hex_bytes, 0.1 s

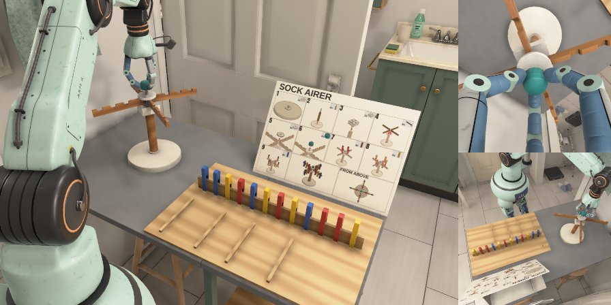R -254 447 1061, 1 100 0, -34 0 -94, 25, tips 0 -20 146, 18 11 146, -18 10 146. Base. Camera 1540, 0 55 83, 100 0 0

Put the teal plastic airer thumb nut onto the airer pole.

8047FA81D800800800ECC800800800800800800800800800800800800
